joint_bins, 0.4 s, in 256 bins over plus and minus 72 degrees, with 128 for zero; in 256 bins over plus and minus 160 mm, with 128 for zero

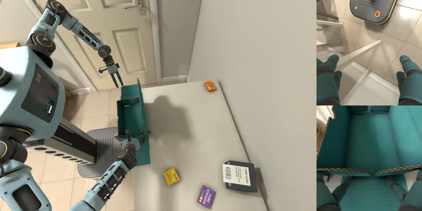R joints 70 59 -106 107 112 -35 24, 395 -109 829, 0 67 -74, 100 1 0, 112, tips 18 -90 117, 19 93 114, -19 44 131, -19 -42 132. L joints 36 94 -85 116 98 -31 -65, 297 338 776, 12 -39 -91, -28 87 -41, 112, tips 18 66 131, 19 -66 131, -19 -66 131, -19 66 131. Torso joints 716. Base. Camera 546 -388 1659, 1 48 -88, 99 -13 -6

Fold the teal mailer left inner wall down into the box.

128 128 128 128 128 128 128 255 128 128 128 128 128 128 128 128 128 128 128 128 127 122 129 130 114 128 143 255 128 128 128 128 128 128 128 128 128 128 128 128 128 128 128 128
